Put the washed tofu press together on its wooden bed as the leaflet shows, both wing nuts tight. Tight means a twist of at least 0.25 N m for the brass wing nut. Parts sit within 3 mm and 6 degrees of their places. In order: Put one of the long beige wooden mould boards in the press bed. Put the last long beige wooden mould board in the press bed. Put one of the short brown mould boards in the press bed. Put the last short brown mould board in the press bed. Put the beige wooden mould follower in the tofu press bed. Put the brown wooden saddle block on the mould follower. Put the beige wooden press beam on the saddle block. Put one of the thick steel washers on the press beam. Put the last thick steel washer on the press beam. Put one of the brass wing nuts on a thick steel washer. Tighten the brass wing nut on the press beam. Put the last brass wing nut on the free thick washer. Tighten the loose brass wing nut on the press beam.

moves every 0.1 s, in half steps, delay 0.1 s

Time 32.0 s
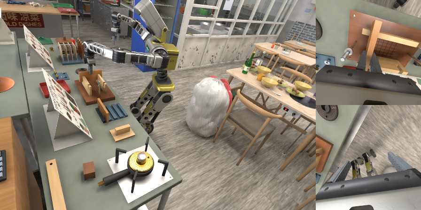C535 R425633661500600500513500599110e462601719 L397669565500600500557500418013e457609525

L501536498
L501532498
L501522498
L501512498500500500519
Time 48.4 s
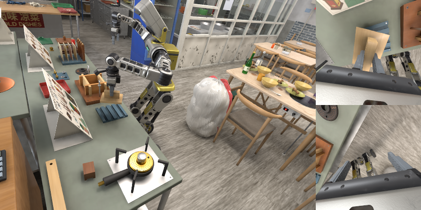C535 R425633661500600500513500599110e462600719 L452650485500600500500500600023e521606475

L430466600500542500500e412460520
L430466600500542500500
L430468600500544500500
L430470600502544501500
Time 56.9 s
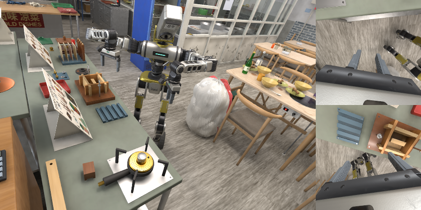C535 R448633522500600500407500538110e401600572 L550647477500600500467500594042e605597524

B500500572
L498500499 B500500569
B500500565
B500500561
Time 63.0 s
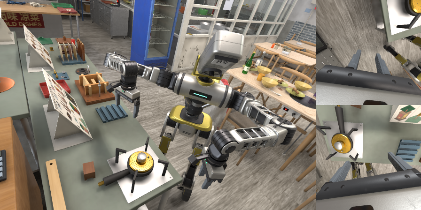C535 R484633421500600500423500564110e455601484 L567647347500600500498500600042e634597374

R501500498
hold
hold
hold
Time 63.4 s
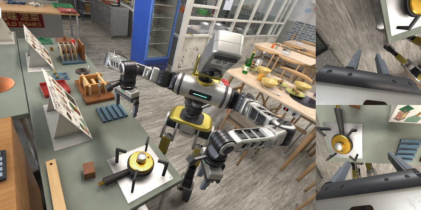C535 R484633421500600500424500565110e455601484 L567647346500600500498500600042e634597374

hold
R489514484500520500460
R476530465500544500460
R463546444500568500460
R454558430500586500487
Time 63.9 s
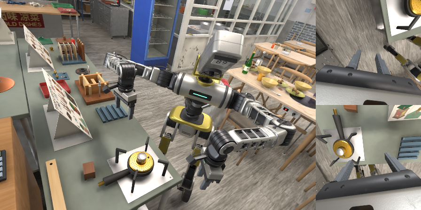C535 R481638416500600500440500580068e455601480 L567647346500600500498500600042e634597374

R451566424500596500500
R447568422500600500500e506500446
R446568419499600502500e510498443
R448568420499600502500
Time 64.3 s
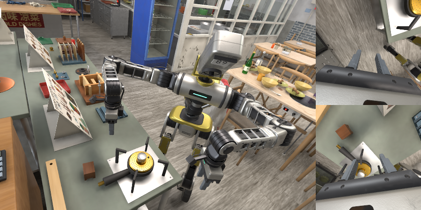C535 R469652400501600501509499600064e456602468 L567647346500600500498500600042e634597374

R448568420497600501500
R448568420497598501500
R452568426499590502500
R459566438499578502500
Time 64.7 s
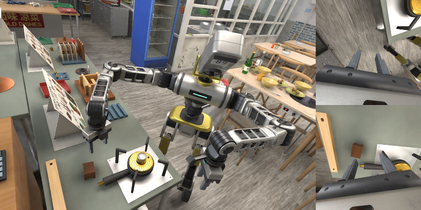C535 R459665385500600501568499574064e459605456 L567647346500600500498500600042e634597374

R474560460497550501500
R488552482497522501500
R496532494
R501514498
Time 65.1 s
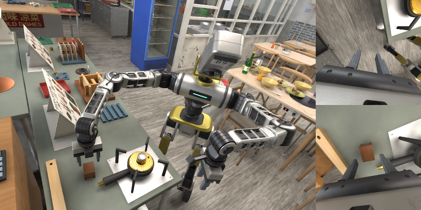C535 R453679376500600501591500541064e464612445 L567647346500600500498500600042e634597374

R500502500
hold
hold
hold
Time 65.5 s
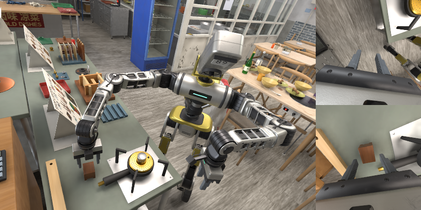C535 R453680375500600500591500542064e464612446 L567647346500600500498500600042e634597374

R497522501500502500500
R495544502
R496554500
R498548499
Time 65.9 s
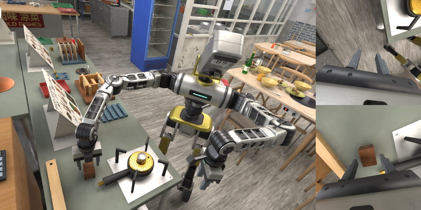C535 R452688376500600500591500541064e464615445 L567647346500600500498500600042e634597374

R500532500
R500516500
hold
hold
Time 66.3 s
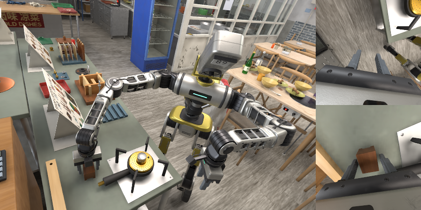C535 R452692376500600500591500541064e465617444 L567647346500600500498500600042e634597374

hold
R500500500500500500460
R500500500500500500460
R500500500500500500460
R500500500500500500490
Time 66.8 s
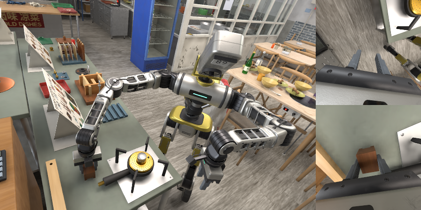C535 R452692376500600500591500541047e465617444 L567647346500600500498500600042e634597374

R500500500500500500490
R500500500500500500490
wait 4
R499472502e496478505
R499442506
R495416522
R489406545500498500500
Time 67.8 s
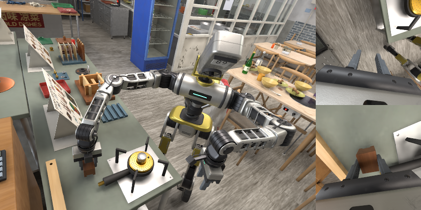C535 R452681378499600500591501541047e463611448 L567647346500600500498500600042e634597374

R481416573
R475436596500498500500
R471458610501496498500
R469472615
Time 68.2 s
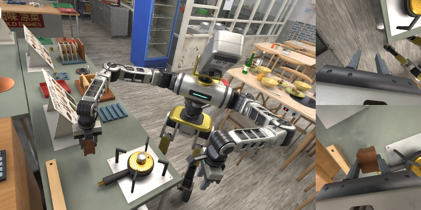C535 R447667397499600499590501543047e456606469 L567647346500600500498500600042e634597374

R468478617503498499500
R470478618502496501500
R470478618
R468478617503496499500
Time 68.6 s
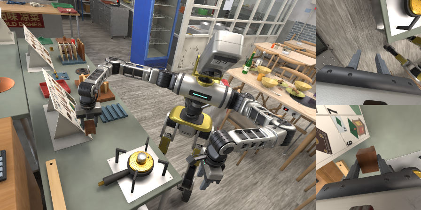C535 R440662422499600499589501545047e455611494 L567647346500600500498500600042e634597374

R468478617
R470478618500496500500
R470478618500496500500e533544580
R468480617e535542570
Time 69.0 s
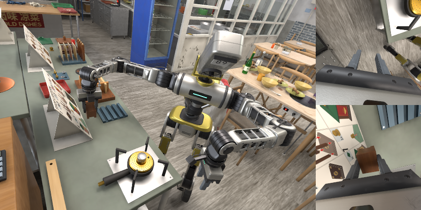C535 R434657448499600499588501548047e461619513 L567647346500600500498500600042e634597374

R468482617503498499500e536520566
R469480620503496499500e540498568
R469476620e542484564
R467476619502496501500e543468561
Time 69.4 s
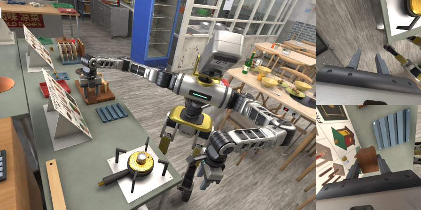C535 R427652474500600499587500549047e469621528 L567647346500600500498500600042e634597374

R468478617502496501500e545450557 Le498500499
R468478617e546438549 Le500500500
R469476615500496500500e546434540
R469476615e537430525
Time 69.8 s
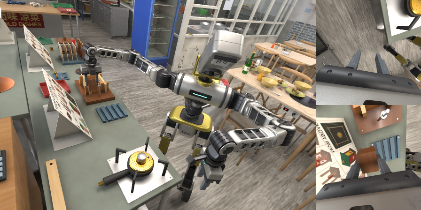C535 R421647499501600500586500552047e479608538 L567647346500600500498500600042e634597374

R469476615502496501500
R468476617
R468478617501498503500
R471484616500496500500
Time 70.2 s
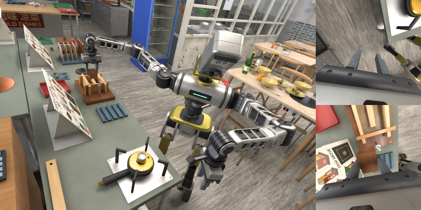C535 R414642525500600500584500554047e483601540 L567647346500600500498500600042e634597374

R473498611
R473518602502498501500
R478544580502498501500
R487564553
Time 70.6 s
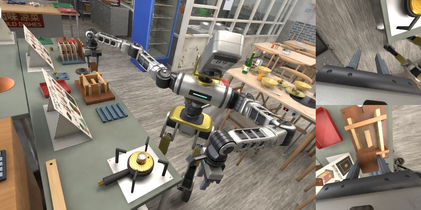C535 R408646547500600499583500555047e479602537 L567647346500600500498500600042e634597374

R493578525
R496584509
R497574501e502542505
R501556498e502532505
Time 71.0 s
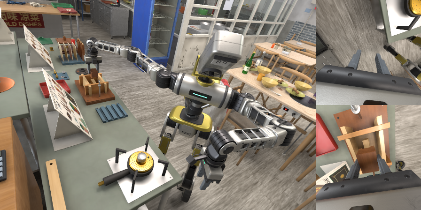C535 R407663551500600500583500556047e478610538 L567647346500600500498500600042e634597374

R501532498
R500512500
R500502500
hold
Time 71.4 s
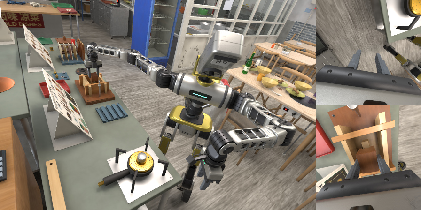C535 R407667550500600500583500556047e479612538 L567647346500600500498500600042e634597374

hold
R503508503493498512500
R506514507486498522500
R506514507487500519500
R502510501
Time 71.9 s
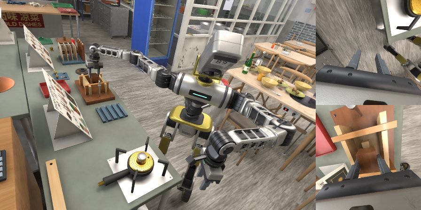C535 R408669551490599494582512556047e486615544 L567647346500600500498500600042e634597374

R495508496501500498500
R493504495504500495500
R495504498507500488500
R496506498512500483500
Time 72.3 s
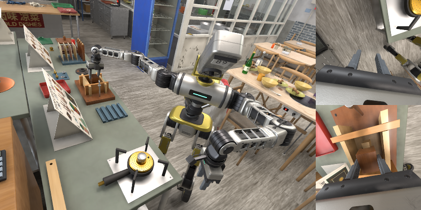C535 R407671551491599494582510556047e482615541 L567647346500600500498500600042e634597374

R497506497510500487500
hold
hold
hold
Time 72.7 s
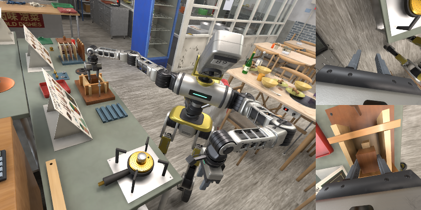C535 R407672550499600500583501556047e479614538 L567647346500600500498500600042e634597374

R500498500
R500500500
R502502501501500498500
R500504500502500496515
hold
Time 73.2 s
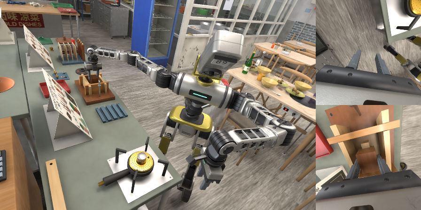C535 R407672551500600500583500556052e478614538 L567647346500600500498500600042e634597374

hold
hold
hold
hold
R500476500
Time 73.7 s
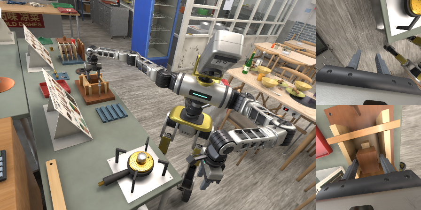C535 R407672550501600500583499556062e478614537 L567647346500600500498500600042e634597374

R503450499
R515428487
R527418473499498502500e532468527
R546424455499494502500e551474538
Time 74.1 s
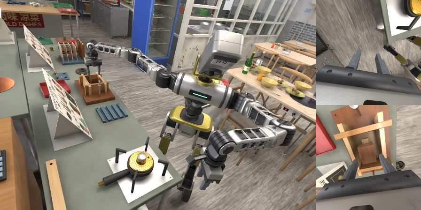C535 R410658548500600500582500557062e482608540 L567647346500600500498500600042e634597374

R562438440500494500500e559478539
R567446433499494497500e556480531
R563452436498494499500e544484524
R551462448498494499500e532490516
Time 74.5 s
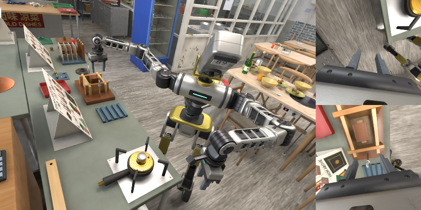C535 R423645534499600501579500561062e493603547 L567647346500600500498500600042e634597374

R536474463
R519490482
R505498493
hold
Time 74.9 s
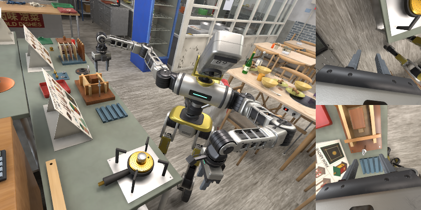C535 R428642529500600500579500562062e496602549 L567647346500600500498500600042e634597374

hold
B500500502
B500500509
B500500520
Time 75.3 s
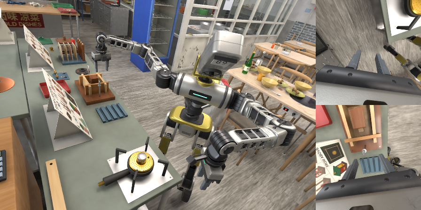C535 R428642529500600500578500562062e496602549 L568647346500600500498500600042e634597374

B500500530
R501500498 L503500499 B500500540
B500500548
R499500497500498500500 B500500556
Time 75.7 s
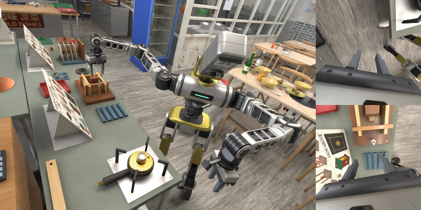C535 R423642509500600500570500571062e488602537 L584647345500600500485500599042e647597381

B500500563
B500500569
L502500501 B500500573
B500500576
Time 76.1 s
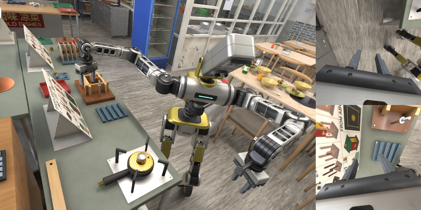C535 R419642474500600500553500585062e477602515 L611647348500600500465500594042e665597396

R501500498 B500500579
B500500580
B500500579
B500500576
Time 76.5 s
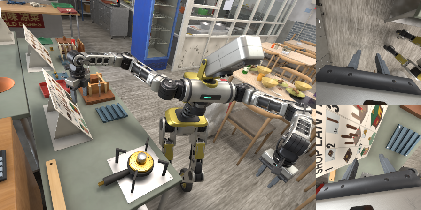C535 R425642434500600500531500595062e471602488 L641647358500600500444500583042e682597417

B500500572
B500500568
R499500502 B500500562
B500500555
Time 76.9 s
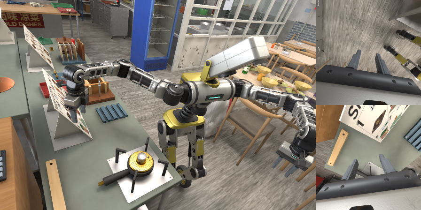C535 R437642402500600500511500599062e471602464 L665647372500600499428500569042e692597439

B500500547
R499500502 L498500499 B500500538
B500500529
B500500519
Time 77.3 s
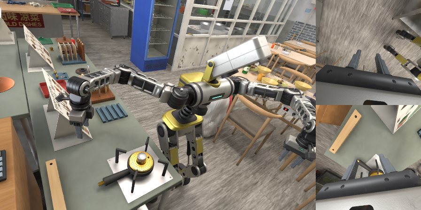C535 R447642385500600500499500600062e473602450 L677647382500600499420500560042e696597452

R499500502
L499500497
R497500501500502500500
hold
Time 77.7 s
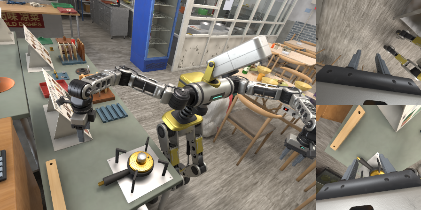C535 R448642383500600500498500600062e474602449 L678647383500600500419500559042e696597453

hold
R495514482499514502494
R486532461498528504500
R477552438496544505500
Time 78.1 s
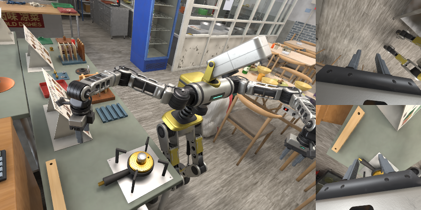C535 R447645379499600500508501600056e473603446 L678647383500600500419500559042e696597453

R470566424493556506500
R468572414493562506500
R469574412491564505500
R469576412490566507500e505532419
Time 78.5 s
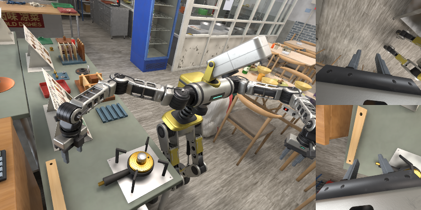C535 R440660361494600497551506586056e472607430 L678647383500600500419500559042e696597453

R468574414489564506500
R471570422489556504500
R477566438492544503500
R486558461494528504500
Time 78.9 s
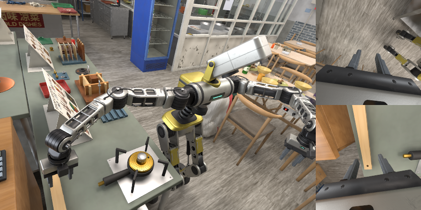C535 R434676345489599494581512557056e475613411 L678647383500600500419500559042e696597453

R495548482495512502500
R497530497
R498512499
R501504498500500500500
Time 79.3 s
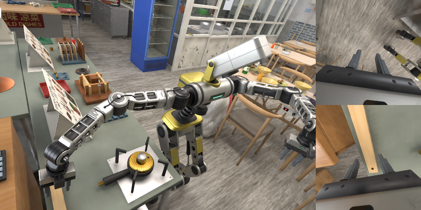C535 R433683343488599492584514552056e477614408 L678647383500600500419500559042e696597453

hold
R500500500
hold
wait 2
R485508524
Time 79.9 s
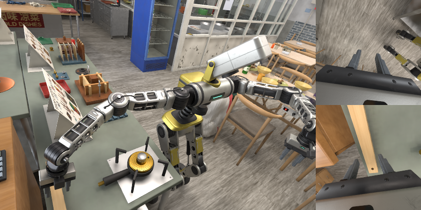C535 R433683343488599493584514552056e477614407 L678647383500600500419500559042e696597453

R468516547500498500500
R462528556e490510533
R469538545500498500500e493520521
R478548525
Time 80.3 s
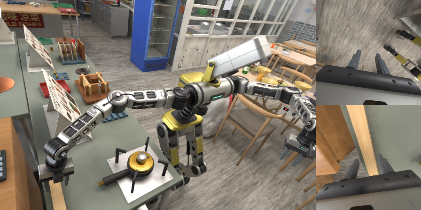C535 R428687351488599492584514553056e475615412 L678647383500600500419500559042e696597453

R489550504
R495534496
R497514497
hold
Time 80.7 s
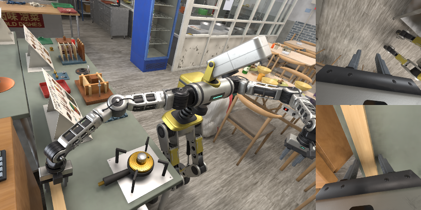C535 R425696354488599492583514553056e476620410 L678647383500600500419500559042e696597453

hold
hold
R500500500500500500460
R500500500500500500460
R500500500500500500460
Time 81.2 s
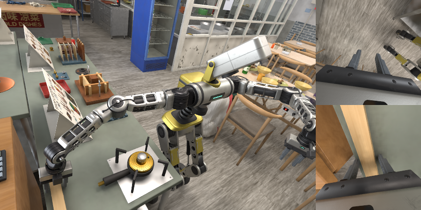C535 R425696354488599492583514553041e476620410 L678647383500600500419500559042e696597453

R500500500500500500490
R500500500500500500490
R500500500500500500490
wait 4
R502474501502500496500
R505444502505500493500
R513416506509498489500
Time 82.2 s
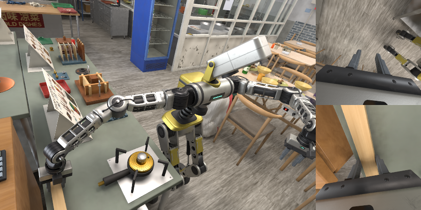C535 R425694353489599493584513553040e476619410 L678647383500600500419500559042e696597453

R526402505511496485500
R550420505507490488500
R572448505505486493500e485476554
R589462506502482496500e483486563
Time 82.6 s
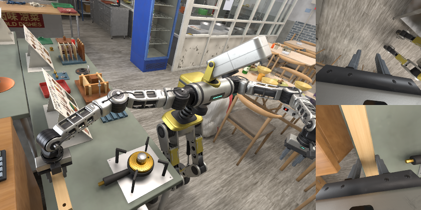C535 R433675355498600499581502558040e474611416 L678647383500600500419500559042e696597453

R606470507502480496500
R617476508501478498500
R620478509501476498500
R620478509501476498500
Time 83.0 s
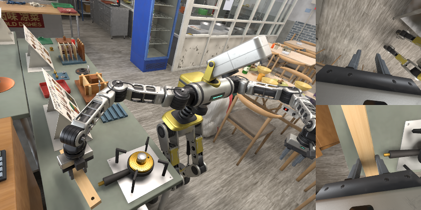C535 R456669356499600500571501570040e472607427 L678647383500600500419500559042e696597453

R620478509501476498500e499496517
R623478508501476498500e499502506
R623478508501476498500e501502494
R623478508501476498500e501504483
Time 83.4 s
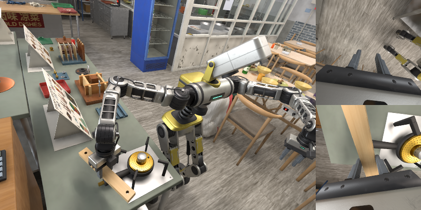C535 R479664358499600500559501581040e472607429 L678647383500600500419500559042e696597453

R621480507501476498500
R621480507502476496500
R619480509502476496500
R603480508501480498500
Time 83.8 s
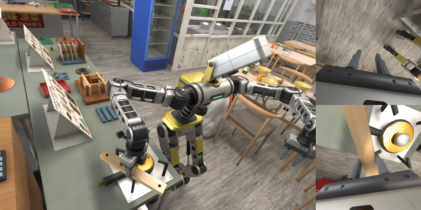C535 R508659359499600500541500591040e473607421 L678647383500600500419500559042e696597453

R578484506500484500500
R549492504500490500500
R522496501
R506498501
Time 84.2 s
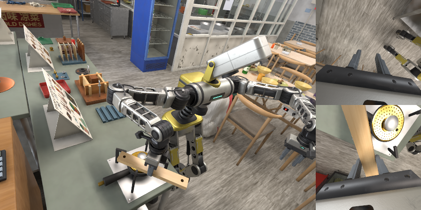C535 R523656360499600500532500595040e475608414 L678647383500600500419500559042e696597453

hold
R500500500
B499500500
B494500500
B487500500
